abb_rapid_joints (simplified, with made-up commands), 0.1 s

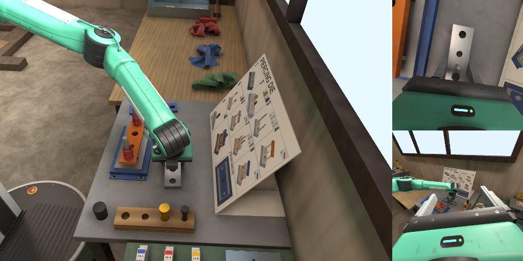R joints -14 61 41 142 -89 45 -7, 450 -311 412, 77 62 -15, 63 -77 11, 110. L joints 73 -4 -89 44 -117 100 148, 690 22 18, -6 41 -91, 99 15 0, 48. Torso joints 693. Camera 785 -515 671, -4 72 -69, 99 11 5
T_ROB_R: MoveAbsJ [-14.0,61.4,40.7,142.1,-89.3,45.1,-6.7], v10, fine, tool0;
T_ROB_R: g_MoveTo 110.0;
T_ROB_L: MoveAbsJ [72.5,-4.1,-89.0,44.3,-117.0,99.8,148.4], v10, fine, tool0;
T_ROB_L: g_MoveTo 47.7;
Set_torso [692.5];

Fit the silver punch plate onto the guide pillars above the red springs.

T_ROB_R: MoveAbsJ [-14.0,61.4,40.7,142.0,-89.2,45.1,-6.8], v10, fine, tool0;
T_ROB_L: MoveAbsJ [72.7,-3.9,-89.0,44.8,-116.9,100.1,148.3], v20, fine, tool0;
T_ROB_L: g_MoveTo 37.7;
